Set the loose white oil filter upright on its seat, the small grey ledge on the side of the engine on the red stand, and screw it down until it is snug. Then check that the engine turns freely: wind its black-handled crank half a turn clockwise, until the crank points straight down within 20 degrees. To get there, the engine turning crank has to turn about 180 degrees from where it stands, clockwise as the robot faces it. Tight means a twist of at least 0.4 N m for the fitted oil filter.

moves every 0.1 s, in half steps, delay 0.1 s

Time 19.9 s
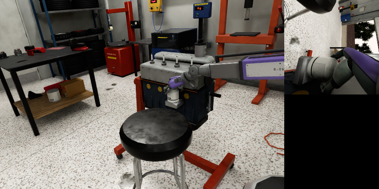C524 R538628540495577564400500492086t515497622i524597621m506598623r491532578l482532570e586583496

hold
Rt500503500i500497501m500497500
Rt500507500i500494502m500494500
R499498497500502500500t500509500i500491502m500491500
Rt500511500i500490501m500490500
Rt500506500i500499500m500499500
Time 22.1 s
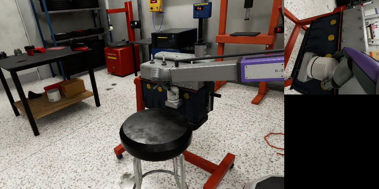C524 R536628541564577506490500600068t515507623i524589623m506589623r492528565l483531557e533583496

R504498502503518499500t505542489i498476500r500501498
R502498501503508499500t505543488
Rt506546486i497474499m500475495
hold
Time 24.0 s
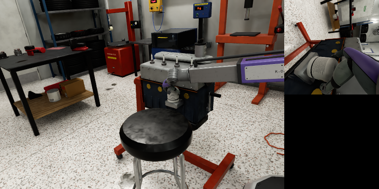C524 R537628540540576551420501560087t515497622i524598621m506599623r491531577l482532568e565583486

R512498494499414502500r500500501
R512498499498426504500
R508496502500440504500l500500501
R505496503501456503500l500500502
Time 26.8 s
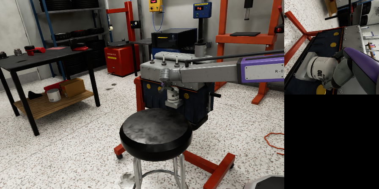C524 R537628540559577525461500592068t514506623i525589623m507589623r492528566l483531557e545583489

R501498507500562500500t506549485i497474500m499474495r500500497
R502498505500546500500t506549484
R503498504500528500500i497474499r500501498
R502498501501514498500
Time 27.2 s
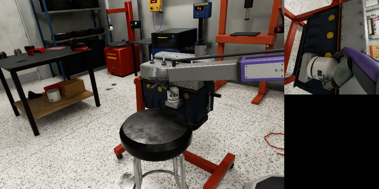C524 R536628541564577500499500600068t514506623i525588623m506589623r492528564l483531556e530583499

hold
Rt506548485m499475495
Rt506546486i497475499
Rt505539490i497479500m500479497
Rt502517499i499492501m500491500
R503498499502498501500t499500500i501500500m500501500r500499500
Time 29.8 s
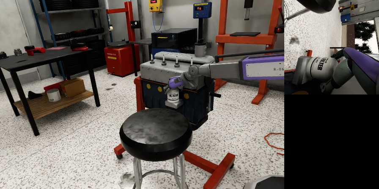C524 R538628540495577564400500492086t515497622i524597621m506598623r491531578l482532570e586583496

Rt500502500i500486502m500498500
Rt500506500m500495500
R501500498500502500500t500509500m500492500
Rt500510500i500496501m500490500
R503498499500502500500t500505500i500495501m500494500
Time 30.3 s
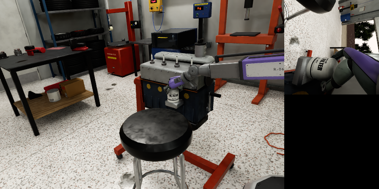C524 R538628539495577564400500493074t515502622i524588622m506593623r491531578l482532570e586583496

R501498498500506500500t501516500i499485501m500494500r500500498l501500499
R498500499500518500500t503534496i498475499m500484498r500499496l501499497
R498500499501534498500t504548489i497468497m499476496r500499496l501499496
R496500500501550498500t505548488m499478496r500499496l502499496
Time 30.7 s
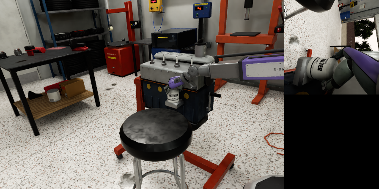C524 R538628539500577564400500501069t514504622i524587623m506589623r491531576l482532568e583583493

R493500501501562498500t506549487i498468496m500476495r500499496l502500496
R492500503500574500500i498467496r500499496l501500496
R491498505502582501500t506549486r500499496l501499496
R493498505503588499500r500499496l500499496
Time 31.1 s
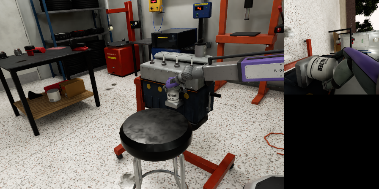C524 R537628540523577559407500537068t513505623i524587623m506588623r492530572l484531563e572583488

R492498507501590498500t506547487i497468496m499477495r500499496l500500497
R494498508501590498500t506545488i497469496m499478496r500499496l500500498
R496498509501590498500t506543489i497470497m500479496r500500496l500501498
R496498509501584498500t506541490i497471497m500480496r500500496
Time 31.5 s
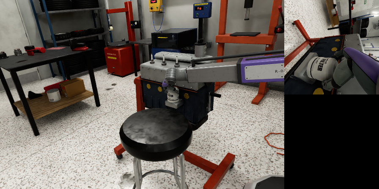C524 R537628540555577531450500587068t514505623i524587623m506589623r492528567l483531558e544583490

R498498508501574498500t506539491i497472497m500481497
R499498506501558498500t505537492i497473498m499482497r500500497
R500498504501540498500t505536492i498474498m500483497
R500498500503524499500t505535493
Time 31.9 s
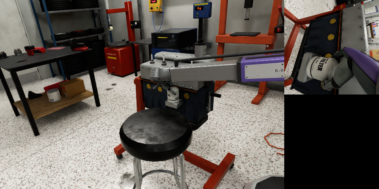C524 R537628541564577503495501600069t514505623i524587623m506589623r492528565l483531556e529584500

Rt505534493i498475498
R501498498m499483498
Rt506534494
Rt506535493i497473498
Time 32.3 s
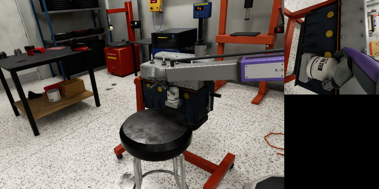C524 R537628541564576498503500600069t514505623i525588622m506589623r492528564l483532556e528584501

R501498498500500500500t505527496i498480499m500486498
Rt501509500i499493501m500495500r500500499
R500498500500498500500t499500500i500501500m500501500r500500501
Rt500499500r499500500
R501498498502496501500i500501500m500501500r500500499
R502498496502488501500m500501500r500500499
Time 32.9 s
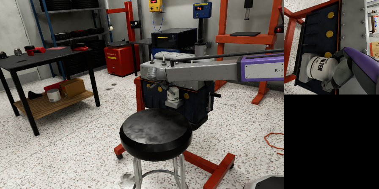C524 R537628541565576499502500600073t514502623i524590622m506591623r492528565l483531556e528584501

R502498496500476500500t500498500i500503500m500503500r501500500
R502498492500450500500t500495500i500507499m500507500r500500503l500500502
R503498488500426500500t501494499i500508498m500509499r500500505l500500508
R507498486499410502500i500505499m500506500r499502508l499500510
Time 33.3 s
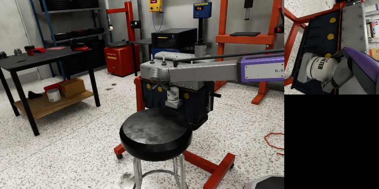C524 R536628541564576510484500599079t514500623i524594622m506595623r492528566l483531557e533584496

R510498489499406502500i499501500m500502500r499501506l499500505
R511498490501406503500t501500500m500499500l500500505
R511498490501406503500t500501500m500498500r500501503l500500505
R511500490499408502500m500498500
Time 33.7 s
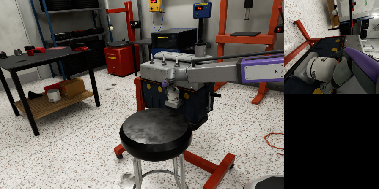C524 R537628540546577545430501571088t515496622i524598621m506600623r491529574l482531565e556583487

R513500495499410502500r500501502l500501502
R512498497499420502500r500501501l500501502
R511496501501432503500
R508496502501450503500
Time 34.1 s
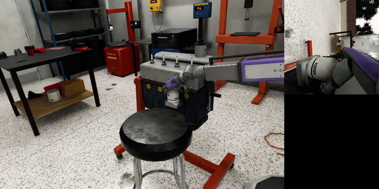C524 R538629539510577563401501513086t515497622i523598621m506598623r491531578l482532570e581583492

R505496503501466503500
R502498501499482502500
hold
hold
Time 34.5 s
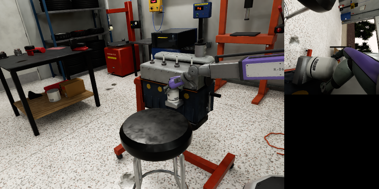C524 R538628540496576564400500493086t515497622i523598621m506598623r491531578l482532570e586583495

hold
Rt500503500i500497501m500497500
R501498498t500507500i500494501m500493500
Rt500510500i500491502m500491500
R501498498500502500500t500511500i500490501m500490500
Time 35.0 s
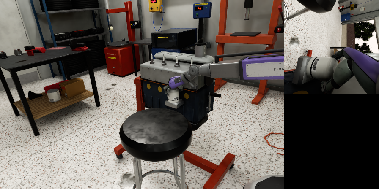C524 R538628540495577564400500493076t515502622i523593622m506593623r491531578l482532570e586583496

Rt500506500i500495501m501500500
R501500498500506500500t501516500i499488501m500492500r500499498l501500499
R498500499500518500500t503535495i499479501m500482498r500499496l501500497
R496500498500534500500t504548488i498471499m499474495r500499496l502499496
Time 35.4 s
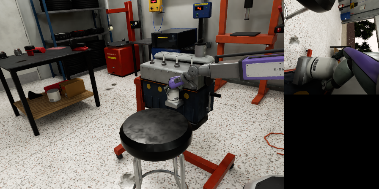C524 R538628539499577564400500498069t514505622i524589623m506590623r492531577l482532569e585583494

R494500499500550500500t505548487r500499496l502499496
R493500501501562498500t506549486i498472498m500474495r500499496l502500496
R492500503501574498500i498473498r500499496l501500496
R491500505503584499500r500499496l501499496
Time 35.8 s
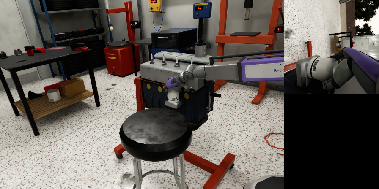C524 R537628539519577561405501530068t513506623i524587623m506589623r492530573l484531564e577583489

R492498507503588499500r500499496l500499496
R491498509503590499500t507548486r500499496
R493498510500590500500t507546486i497474498m500475495r500499496
R495500511501590498500t506545488m500477496r500500496l501501498
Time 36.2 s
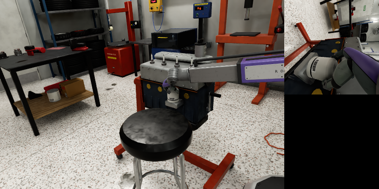C524 R537628540550577540438500578068t514506623i525588623m506589623r492528568l483530559e556583487

R496500509501584498500t506544488i497475499
R497498510503574499500t506542489i497476499m500478496r500500497l500501499
R499498506503558499500t506541490i497477499m500479497r500500497
R500498504500542500500t506540490
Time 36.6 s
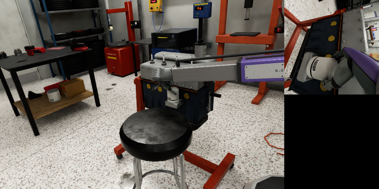C524 R537628541564577508487500599068t514506623i524588623m506589623r492528565l483531557e534583495

R501498503500526500500
hold
R500498500503504499500
hold
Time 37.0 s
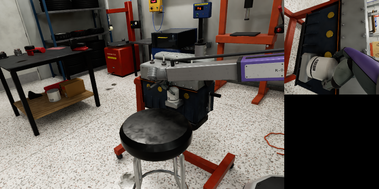C524 R537628541564577498502501600068t515506623i524588623m506590623r492528564l483531556e528584501

hold
Rt505530495i498483500m500484498
Rt502511500i499494501m500495500r500500499
R503498499502498501500t500499500i500501500m500501500r500500501
R501498498502496501500r499500500
R502498496500488500500i500501500m500501500r500500499
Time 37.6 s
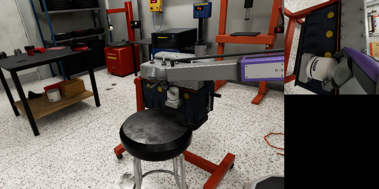C524 R537628541564577499501500600073t514503623i524590623m506591623r492528565l483531557e528584501

R502498496500476500500t500501500m500501500r500500499
R503498493500450500500t500498500i500502500m500503500
R505498489500424500500t500494499i500505499m500506500r500500503l500500504
R507498486500410500500t500491499i500507498m500509500
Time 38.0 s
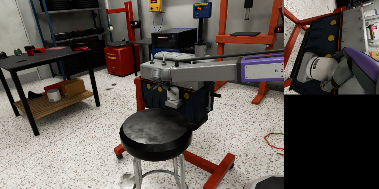C524 R537628541563576514478500598076t515502623i524592622m506593623r492528565l483531557e533584496

R509498486501406503500t500495500m500506500r499502508l500500509
R510500489501406503500t501499500m500502500r499502507
R513500491499406502500m500499500r500501505l500501507
R512500493499408502500m500498500r500501503l500501505
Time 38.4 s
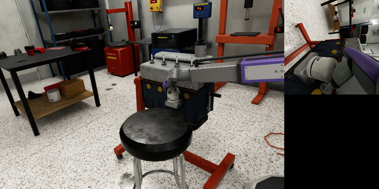C524 R537629540539576551419501559088t515496622i524598621m506600623r492530575l482531566e562583486

R512498494499412502500t500501500i500499500r500501503l500501504
R511498496499420502500
R512496499501432503500l500501502
R508496502501448503500
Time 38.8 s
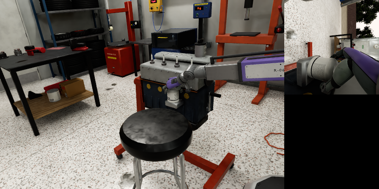C524 R538628539507577564400501509086t515497622i524597621m506598623r492531578l482532570e581583492

R505498503501464503500
R502498501499480502500
hold
hold
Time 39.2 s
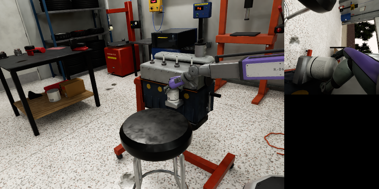C524 R538628540495576564400500492086t515497622i524597621m506598623r492531578l482532570e586583495

hold
Rt500503500i500486502m500498500
R501500498500502500500t500506500m500494500
Rt500509500m500491500
R501500498500502500500t500510500i500495501m500490500
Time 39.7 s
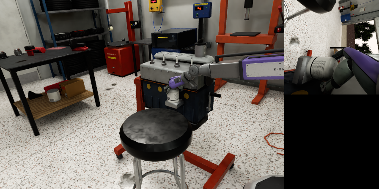C524 R538628540495577564400500492078t515500622i524590622m506596623r492531578l482532570e586583496

R503498499500502500500t500510500m500490500
R503498499500506500500t500515500i499486501m500494500r500500498l501500499
R500500500500516500500t502533495i498475499m500485498r500499496l501499496
R498500499500528500500t504546488i497468497m499476495
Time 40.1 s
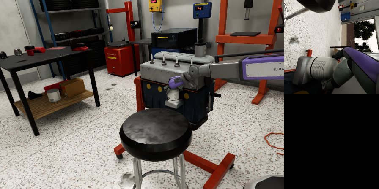C524 R538628539496577564400500494070t515505622i524590623m506590623r492531578l482532570e586583495

R496500500500542500500r500499496l501499496
R496500500501550498500t505548486i498467496m499475495r500499496l502500496
R495498502501556498500r500499496l502500496
R495498502501558498500t506548486r500499496l501500496
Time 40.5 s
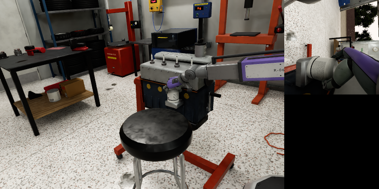C524 R538628539515577562403500524067t514506623i524588623m506589623r492530573l483531563e575583489

R496498503500556500500t506547487i497469497m500476496r500499496l500499496
R496498505502556501500t505544488i497470497m500478496r500499496
R496498503503552499500t505541490i497472498m499479497r500499496l500500497
R496498503501546498500t505539491i498473498m499481497r500500496
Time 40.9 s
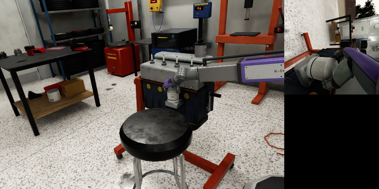C524 R537628540535577553416500554068t514506623i524588623m507589623r492529569l483530559e565583486

R498498504500542500500t505537492i498474498
R498498504500542500500t505536492m499482497r500500497
R498498504501542498500i497475498r500500497
R498498504501542498500t505535493m499483498
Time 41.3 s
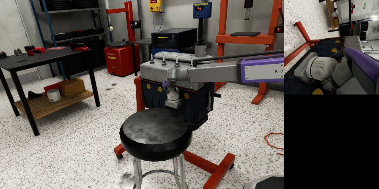C524 R537628540549577541436500577068t515506623i525588623m507589623r492528565l483531557e553583487

R498498504500544500500t505534493
R500498504500542500500t505533494i498476499m499484498
R501498503500534500500t506532494i498477499
R501498503500524500500i498478499m499485498
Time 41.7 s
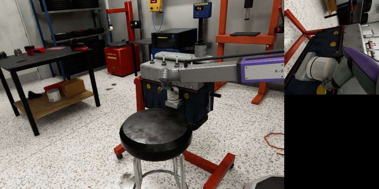C524 R537628540559577526460500592068t514505623i525587622m507589623r492528564l483531556e542583491

R502498501500518500500
R502498501501518498500t508533494i497478499
R501498498500500500500
Rt511534493i496478499m498484498
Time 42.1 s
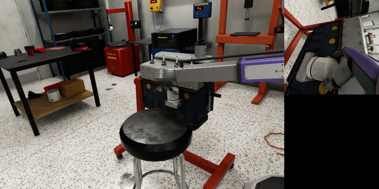C524 R537628541561577519471499596068t512505623i526587622m508589623r492528564l483531556e538584493

hold
hold
hold
R503498499498502499500t510531495i497480500m498486499
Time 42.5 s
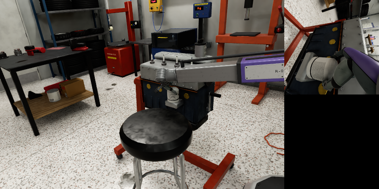C524 R537628541560577521467499594068t513505623i525587623m507589623r492528564l483531556e540584492

R504498497498500499500t505514499i499491500m499494499r500500499
R504498497498500499500t499500500i501500500m501500500r500499500
R504498497501500498500t499499500i500500499m500501500r499500500
R504498497501498498500i499500500r500500499
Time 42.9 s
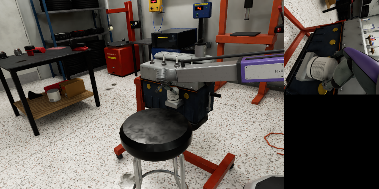C524 R537628540560577522466500594070t514505623i525589622m507590622r492528565l483531556e540583492

R502496496500496500500t500499500m499500500r500500499
R498488495500492500500t500498500i500500501m500501500
R495476491500488500500t500495499i500503500m500505500r500501502l500500502
R494462486500480500500t501494499i499508498m500509500r500500504l500499505
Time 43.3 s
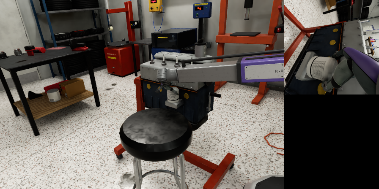C524 R537628540560577524463500593074t513503623i525591622m507592622r492528565l483531557e541583491

R491452482500472500500t501493499i498510497m499509500r499502507l499501507
R490446480500468500500t501496500i499505498m499505500r499501506l500500507
R489446481500470500500t501498500i500501500m500501500l500502508
R492452485499474502500m500498500r500501503l500501506
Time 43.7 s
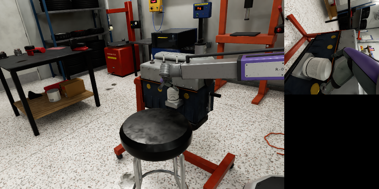C524 R535619537555576534447500585091t514495622i524600620m506601623r492529572l482531563e546576486

R494462488499480502500r500501503l500502505
R497478492500488500500i500499500r500501503l500501502
Rl500501502
hold
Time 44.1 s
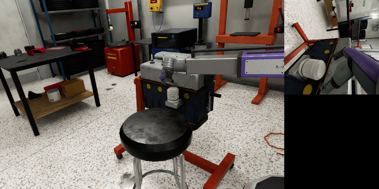C524 R533612535549577541436501577090t515495622i524599620m506600623r492531577l482532569e550569483

hold
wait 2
R502500501
hold
hold
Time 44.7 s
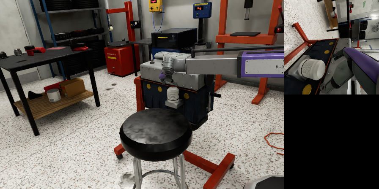C524 R533612535550577541436501576089t515495622i524599620m506600623r492531578l482532570e550569483

R503498499
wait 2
R519496489496492500500t500501500i500488502m500498500
R537492478491482500500t500505500i500482503m500495500
R562490463487470498500t500508500i500482502m500492500
R572490453486462498500t500510500i500486500m500490500
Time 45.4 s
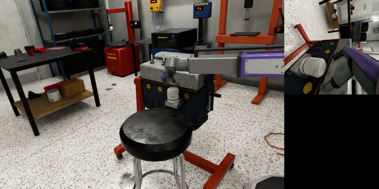C524 R536612534547578542432503573081t515497622i524588622m506598623r492531578l482532570e555568482

R581494443481454498500t500511500i500489500m500489500
R581500437478450496500t500510500i500490500m500489500
R578510435477448493500t500509500i500490500m500489500
R572520439476448490500t500508500i500489499m500489500
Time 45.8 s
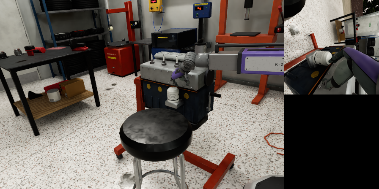C524 R553611521534582545411513544050t515511622i524570623m506582623r492531578l482532570e585563475

R566530445475450488500t500508500i500495500m500489500
R562536450471452486500t500509500i500497500m500489500
R564540460469452485500t500509500i500498500m500489500
R568540470470452488500t500509500m500493500
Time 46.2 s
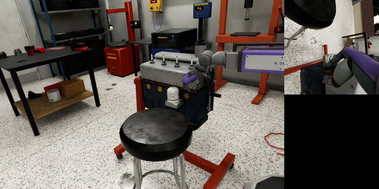C524 R564617511527587542404524513032t515520622i524563623m506570623r492531578l482532570e597564475

R580542481469450491500t500509500m500495500
R593542492468452493500t500505500m500497500
R604542506471454495500t500505500
R609540517478458500500t500503499i500498500
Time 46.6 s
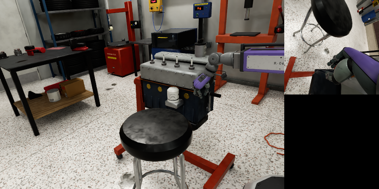C524 R581626507519593531408528471016t515530622i524561623m506561623r492531578l482532570e615569485

R610540529485462504500t501511496i499494499m500495498r500500497l501499499
R609542537491464509500t500503500i499500500m500499500r499500500l500500501
R604546548500466513500t500506499i499498500m500497499r500500499l501500500
R596548555508466520500t499497502i500503501m500502501r500500501l500501502
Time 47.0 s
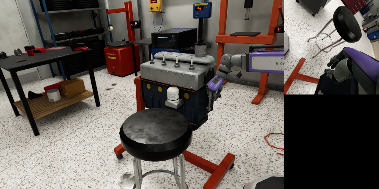C524 R600633511509596526417522448005t516538620i523557622m506558622r491531577l482532569e629574494

R580546554515470520500
R566542552519474520500l500500501
R551534542519480516500
R536526535516484512500
